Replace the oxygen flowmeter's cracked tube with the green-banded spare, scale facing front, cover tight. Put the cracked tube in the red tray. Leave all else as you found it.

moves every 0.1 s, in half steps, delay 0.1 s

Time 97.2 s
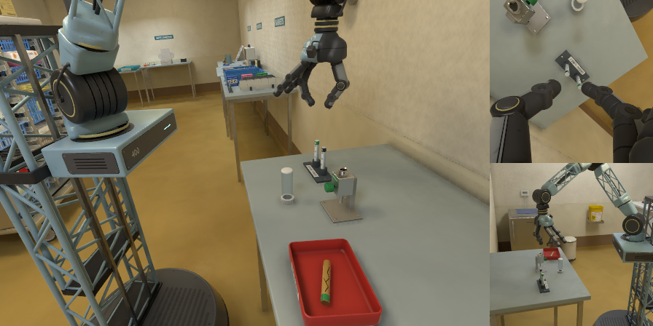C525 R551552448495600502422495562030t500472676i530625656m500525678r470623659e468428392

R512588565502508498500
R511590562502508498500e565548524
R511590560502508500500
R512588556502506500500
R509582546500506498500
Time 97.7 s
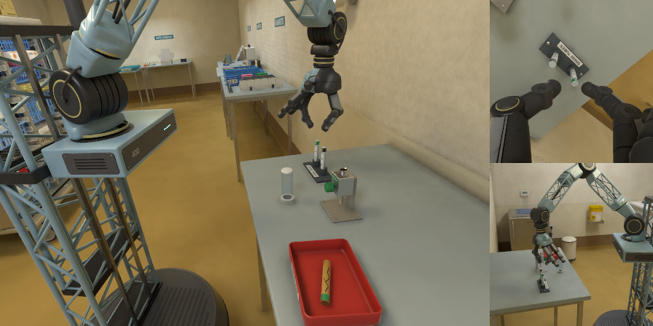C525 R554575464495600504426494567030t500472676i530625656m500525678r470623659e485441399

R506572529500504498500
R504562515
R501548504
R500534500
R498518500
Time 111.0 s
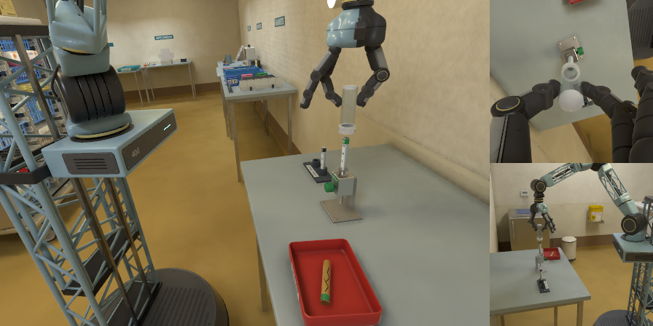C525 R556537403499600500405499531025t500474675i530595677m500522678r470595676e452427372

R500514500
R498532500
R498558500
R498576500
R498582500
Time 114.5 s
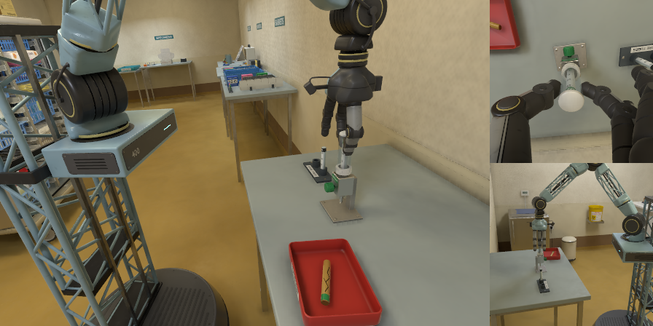C525 R556564403500600500525500597025t500474675i530595677m500523678r470594677e464426389

R496500497500600500500
R496500497500600502500e505492537
R496500499500602502500
R496502499500602502500
R496500499498600500500
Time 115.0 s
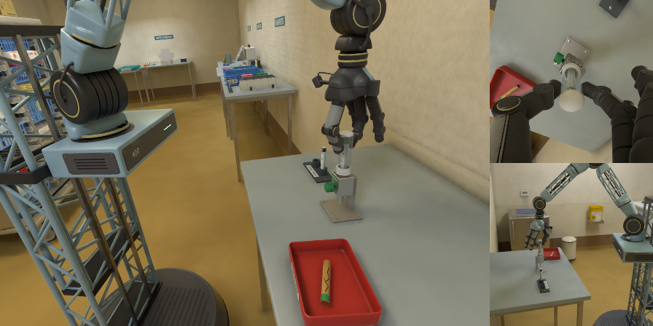C525 R556564403500600501587500549025t500475675i530595677m500523678r470594677e464424397

R496500499498600502500
R496502499500602502500
R496502499500602502500
R496500499500600500500
R496502499500600500500
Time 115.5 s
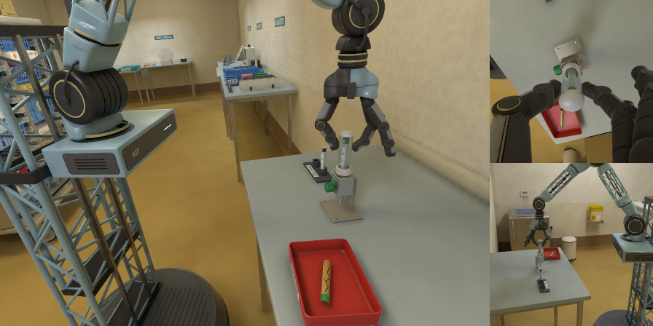C525 R556564403500600500592500462025t500475675i530595677m500523678r470594677e466423408

R496502499500602502500e506498529
R496502499500602502500
R496502499500600502500
R496502499500600500500
R496502499500600500500
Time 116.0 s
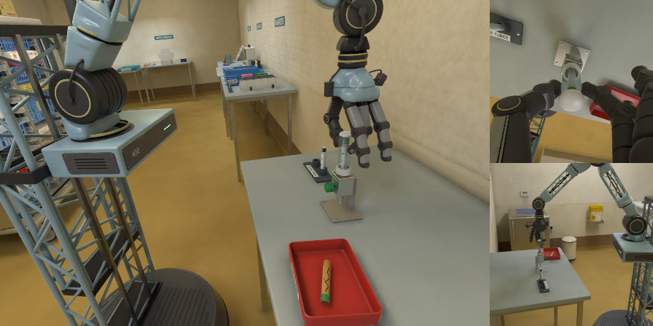C525 R556564403500600500519500402025t500475675i530595677m500523678r470594677e467422418

R496502499500602500500
R498502500502602502500
R498502500502602502500
R498502500500600500500
R498502500498600500500
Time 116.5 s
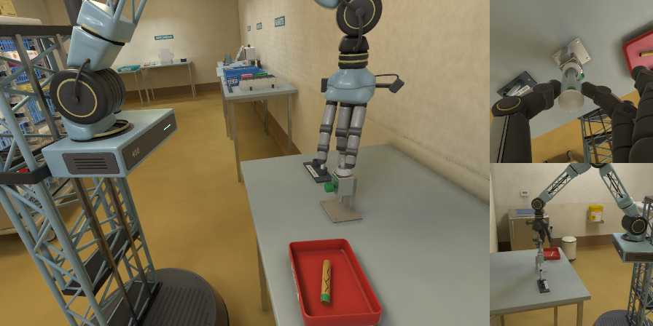C525 R556564403500600500441500419025t500475675i530595677m500523678r470594677e469423426

R500502500500598500500
R500502500500588500500
R500502500500572500500
R502502500500544500500
Rt500525489m500460480
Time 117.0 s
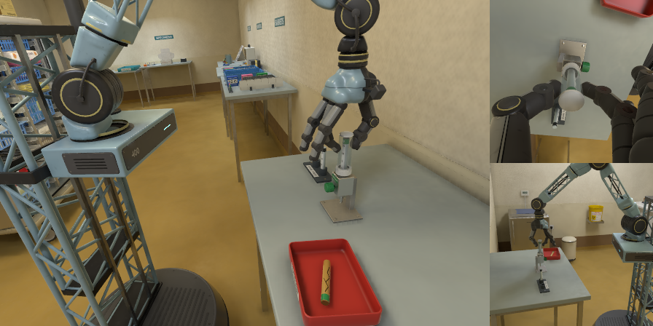C525 R556564403500600500401500486025t500475675i530595677m500523678r470594677e471425435

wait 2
R500500500t500513495m500479492
Rt500500501m500499500
R500500500500498500500t500499500m500501500
R500498500e497498491
R500500500500498500500t500500499
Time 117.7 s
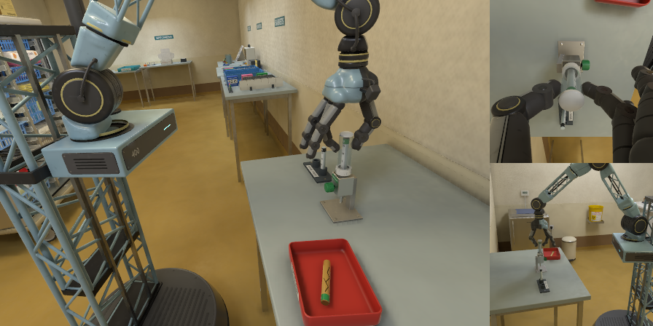C525 R556564403500600500400500493028t500473676i530595677m500525678r470594677e471425436

R500500500500494498500t500499500m500500499
R500500500500472500500t500495500i500502499m500504500r500502499
R500498500500444500500t500494500i500516491m500506500r500516491
R500498498500420500500i500519489m500505500r500517491
R500500500500408500500t500498500i500519488m500502500r500517490
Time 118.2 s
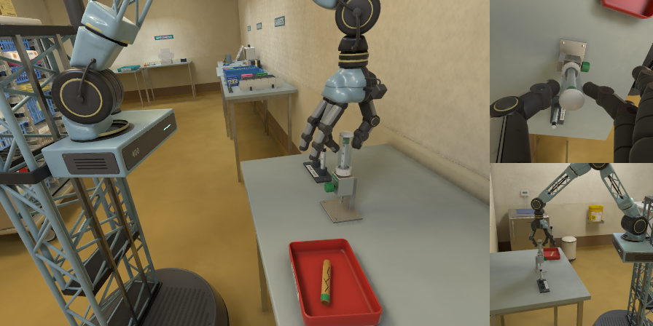C525 R556564403500600500404500473036t500469676i530598675m500528678r470598675e470424433

R500500500500402500500i500515489r500516489
R500500500502400500500i500512491r500513490
R498498500502402500500r500510492
R498498500502402498500i500505496
R500500500500402498500
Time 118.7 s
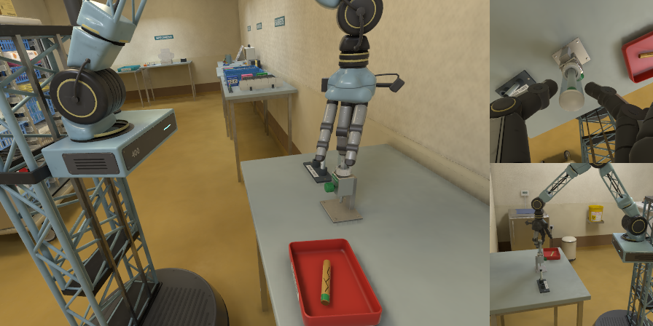C525 R556564403500600500459500409040t500467676i530623658m500531678r470622659e469423424

R500500500500400500500
R500500500500400500500
R500500500500402500500
R500500498500402500500e494500457
R500500500502402500500
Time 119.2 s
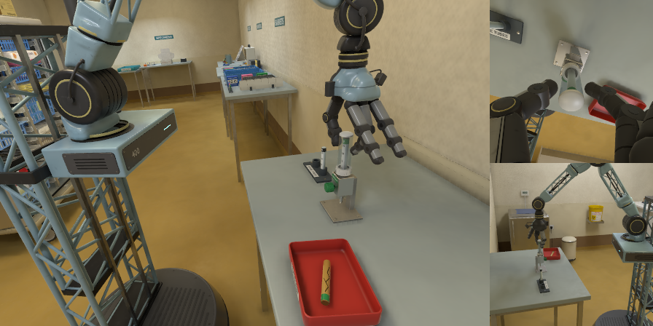C525 R556564403500600499553499415040t500467676i530625657m500531678r470624657e467422413

R500500498502402500500
R500500500500402500500
R500498500500400500500
R498500500500400500500
R498500498500402500500
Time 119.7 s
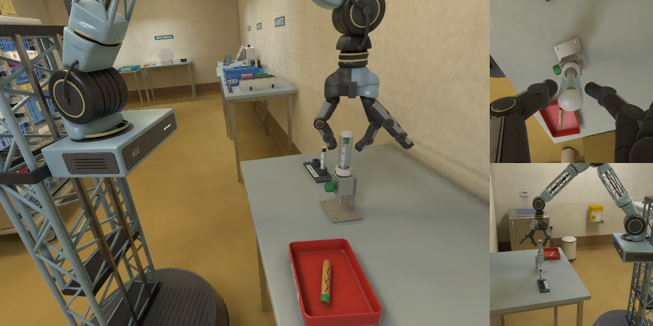C525 R556564403500600500598500480040t500467676i530625657m500531678r470624657e466423405

R500500500500402500500
R500500500502402500500
R500500500502402500500
R500500498500402500500
R500500500500402500500e497514455
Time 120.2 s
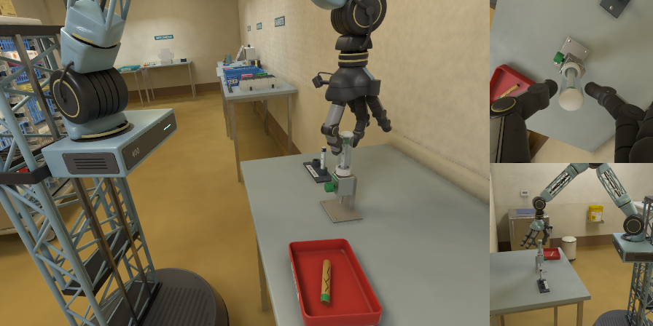C525 R556564403500600500570500571040t500467676i530625657m500531678r470624657e464425393

R500500500500402500500
R500498498500400500500
R500498500500400500500
R500500500500402500500
R500500500500402500500
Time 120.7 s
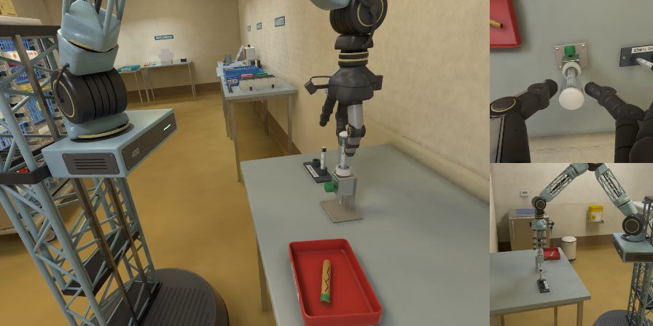C525 R556564403500600500496500600040t500467676i530625657m500531678r470624657e464428384

R500502500500402500500
R500500500500402500500e498526447
R498500500500402500500
R500500500502402500500
R500500502500402500500
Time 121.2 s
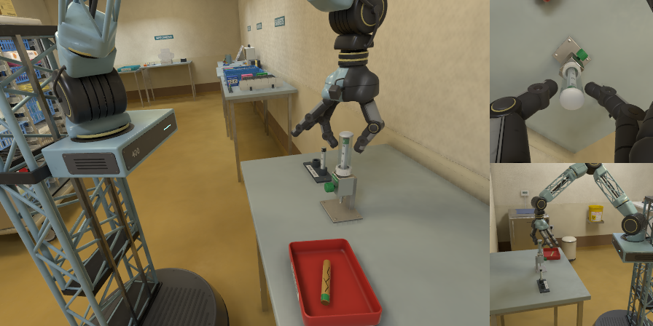C525 R556564403500600500420500560040t500467676i530625657m500531678r470624657e463434372

R502500502500402500500
R498500500500412500500
R500500500500430500500
R500500500500460500500
R500500502500486500500
